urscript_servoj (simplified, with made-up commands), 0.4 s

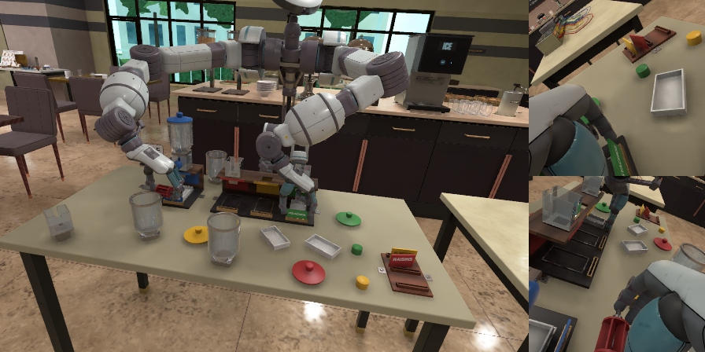R joints 104 50 -103 70 130 -65 -72, 746 -329 862, -18 -2 -98, 15 99 -5, 73, tips 21 11 154, 30 110 154, 6 100 154. L joints 111 20 -121 93 77 -96 167, 675 118 810, 0 2 -100, 0 -100 -2, 46, tips 21 -13 153, 21 -102 155, 8 -56 78. Torso joints 483. Base. Camera 1546 116 1316, -91 -13 -41, -16 98 6
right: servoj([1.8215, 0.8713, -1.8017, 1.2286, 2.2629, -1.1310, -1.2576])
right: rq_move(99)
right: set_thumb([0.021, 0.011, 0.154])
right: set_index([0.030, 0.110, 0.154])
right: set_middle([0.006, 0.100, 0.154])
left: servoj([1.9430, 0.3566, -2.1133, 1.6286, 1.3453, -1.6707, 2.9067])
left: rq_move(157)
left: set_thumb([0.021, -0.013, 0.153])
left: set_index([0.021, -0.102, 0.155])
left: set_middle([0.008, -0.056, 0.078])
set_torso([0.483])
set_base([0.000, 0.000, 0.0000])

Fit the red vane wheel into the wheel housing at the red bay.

right: servoj([2.0196, 0.9334, -1.9287, 1.5659, 2.0071, -0.7904, -0.5584])
right: rq_move(130)
right: set_thumb([0.023, 0.028, 0.153])
right: set_index([0.030, 0.093, 0.154])
left: servoj([1.9410, 0.3563, -2.1144, 1.6276, 1.3445, -1.6695, 2.9066])
left: rq_move(125)
left: set_thumb([0.021, -0.004, 0.153])
left: set_index([0.021, -0.112, 0.155])
left: set_middle([0.008, -0.056, 0.086])
set_torso([0.484])
set_base([0.000, 0.000, 0.0001])
